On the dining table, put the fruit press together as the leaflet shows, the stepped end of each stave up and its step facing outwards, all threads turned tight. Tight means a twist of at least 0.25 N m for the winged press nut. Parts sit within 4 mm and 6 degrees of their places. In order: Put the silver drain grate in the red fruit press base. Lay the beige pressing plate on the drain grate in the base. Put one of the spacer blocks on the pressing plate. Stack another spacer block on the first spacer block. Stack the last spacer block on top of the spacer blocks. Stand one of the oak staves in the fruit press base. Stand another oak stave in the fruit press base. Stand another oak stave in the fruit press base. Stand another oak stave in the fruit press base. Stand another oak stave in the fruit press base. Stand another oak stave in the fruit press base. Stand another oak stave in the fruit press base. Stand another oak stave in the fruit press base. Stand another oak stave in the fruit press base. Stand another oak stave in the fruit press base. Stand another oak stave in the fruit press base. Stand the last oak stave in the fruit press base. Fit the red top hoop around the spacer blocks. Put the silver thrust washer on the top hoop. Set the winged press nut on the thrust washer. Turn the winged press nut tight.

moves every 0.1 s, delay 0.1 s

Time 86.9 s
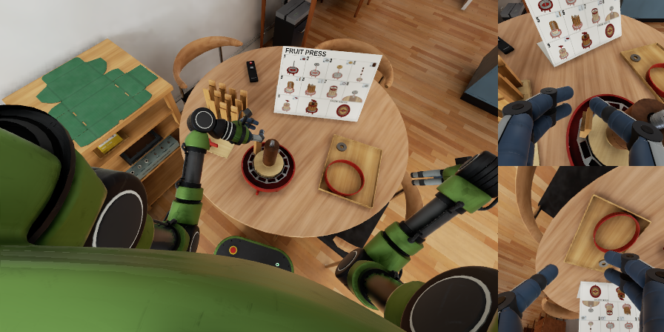C565 R638654311497595532400500491055t500464645i512536647m488535647e571652243 L506663366556556561573501432020t500519645i512482647m488482647e450654262

L487490530510476475500
L486491533509474475500
L486492535509472476500
L485493537508471477500
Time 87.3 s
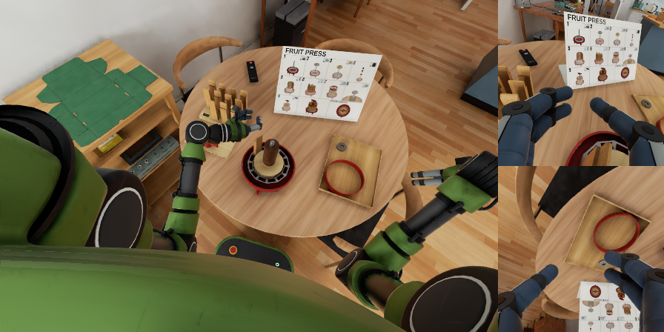C565 R638654311497595532400500491055t500464645i512536647m488535647e571652243 L502660378549534580587484454020t500520645i512482647m488482647e449654256

L485495538507470479500
L484495540505469480500
L484495542503468482500
L484496544501467483500
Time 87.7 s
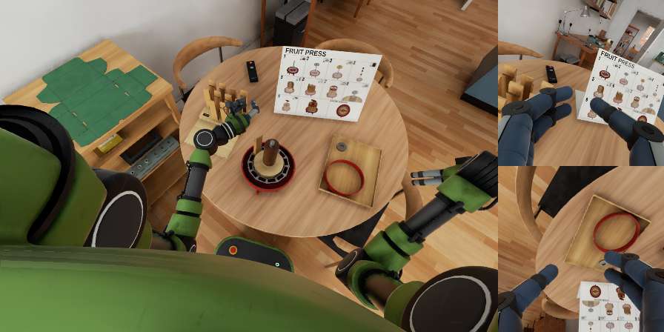C565 R638654311497595532400500491055t500464645i512536647m488535647e571652243 L497657392524519595592464484020t500520645i512482647m488482647e449654257

L485497545498466485500
L485499545495465487500
L486499545492465489500
L486501544488466491500
